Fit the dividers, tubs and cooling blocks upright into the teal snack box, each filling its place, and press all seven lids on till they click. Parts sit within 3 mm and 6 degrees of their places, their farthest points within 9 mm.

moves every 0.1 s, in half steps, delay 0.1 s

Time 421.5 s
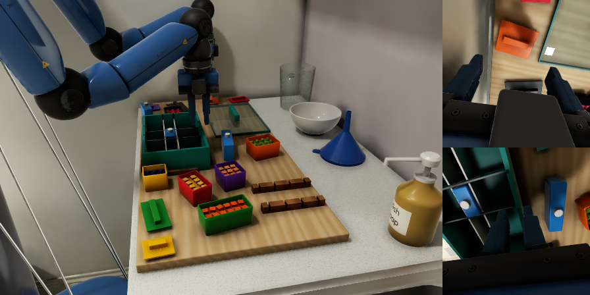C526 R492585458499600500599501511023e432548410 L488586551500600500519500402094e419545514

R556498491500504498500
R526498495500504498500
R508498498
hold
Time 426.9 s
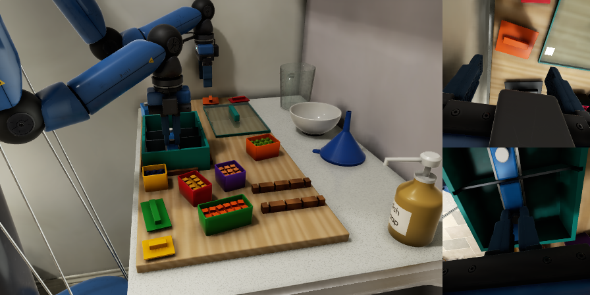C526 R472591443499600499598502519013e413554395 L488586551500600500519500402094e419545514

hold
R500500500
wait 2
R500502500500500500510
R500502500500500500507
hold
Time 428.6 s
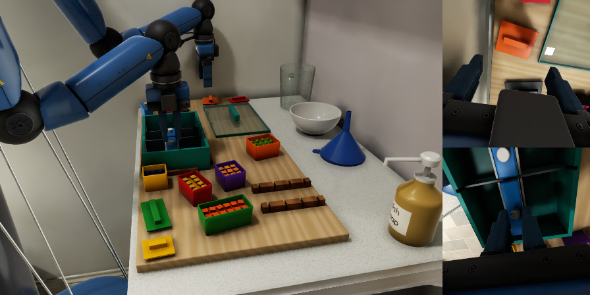C526 R472588443501600501598499519020e412554395 L488586551500600500519500402094e419545514

R497486444502496496500
R495502416500494500500
R496514394496492502500
R496522386494490504500
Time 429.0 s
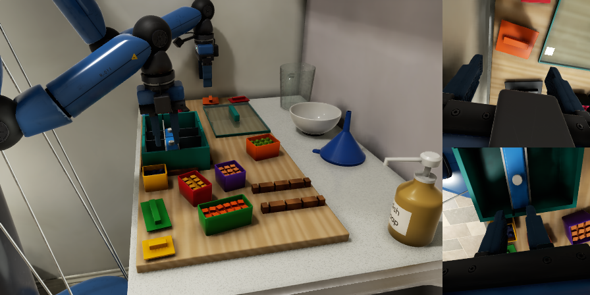C526 R471586428503600503597496523030e406554390 L488586551500600500519500402094e419545514

R495526384494490506500
R495528384494490504500
R496526390496492502500
R495520406498494500500
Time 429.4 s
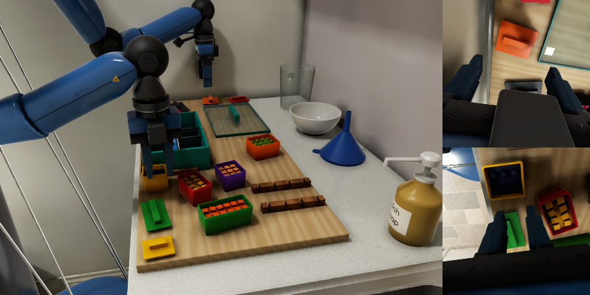C526 R471591403500600501595500530030e397554387 L488586551500600500519500402094e419545514

R498514428498494498500
R499508454
R501504478498498500500
R500502492
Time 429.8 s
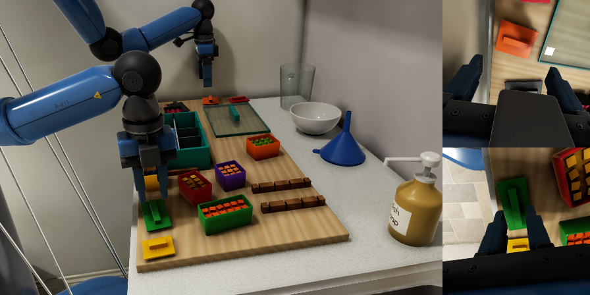C526 R470594390500600500594500533030e392554389 L488586551500600500519500402094e419545514

R500500498
hold
hold
R500504500
R502510502
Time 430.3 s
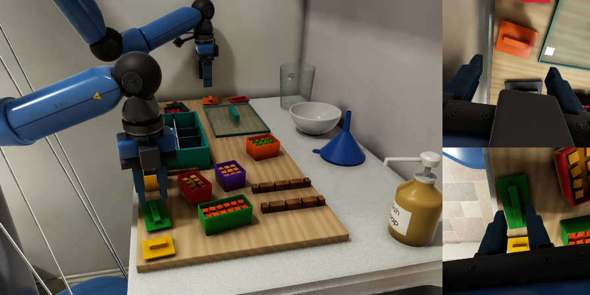C526 R470594389500600500594500533030e392554389 L488586551500600500519500402094e419545514

R502522502
R500532500
R498532500
R500526500
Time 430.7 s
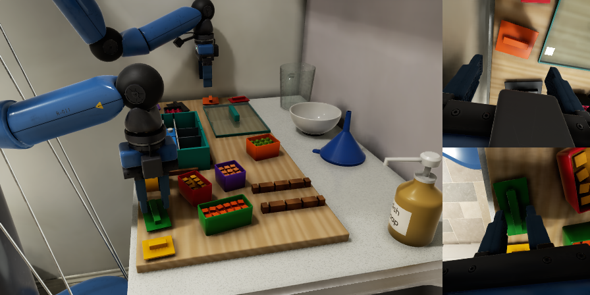C526 R470600389500600500594500533030e392553389 L488586551500600500519500402094e419545514

R500516500
R500506500
R498502500
R498502500500500500470
hold
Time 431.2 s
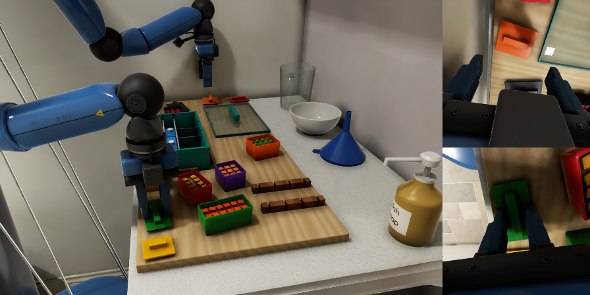C526 R470603389500600500594500533030e391553389 L488586551500600500519500402094e419545514

hold
hold
hold
hold
hold
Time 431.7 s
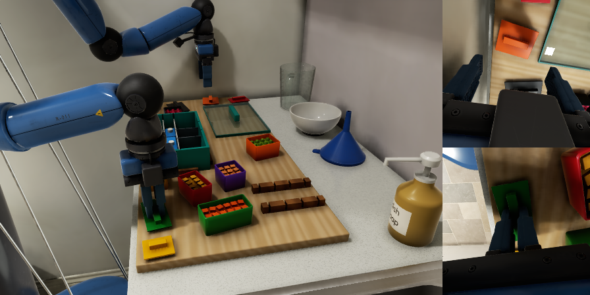C526 R470603389500600500594500533011e391553389 L488586551500600500519500402094e419545514

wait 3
R500492500
R500478500
R502452500
R504432500500496500500
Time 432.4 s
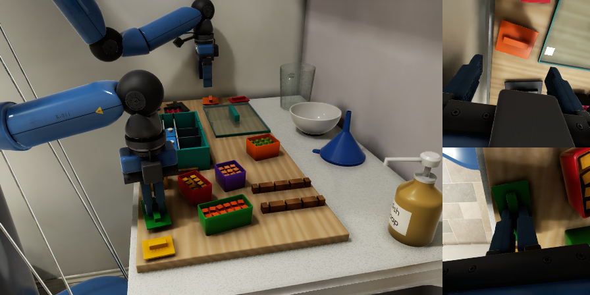C526 R470600389500600500594500533010e391553389 L488586551500600500519500402094e419545514

R514432497500480496500
R526444495500462492500
R540466492498444492500
R552486491498430496500
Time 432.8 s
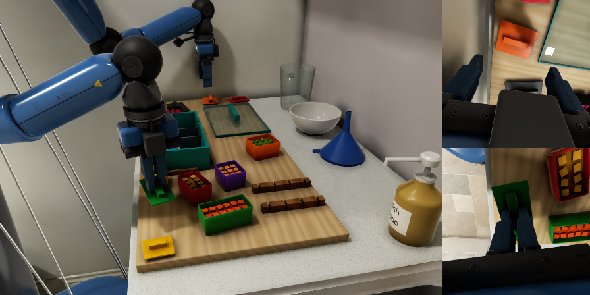C526 R473587389503600500588497547010e396554389 L488586551500600500519500402094e419545514

R558496491496424498500
R558498491496422498500
R558500491496422500500
R557500489496420502500
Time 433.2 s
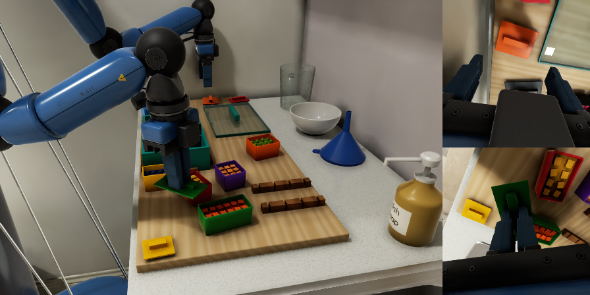C526 R485585387505600500549497587010e407554389 L488586551500600500519500402094e419545514

R555500489496420502500
R554498491496424502500
R548498491496434502500
R540498494498446502500
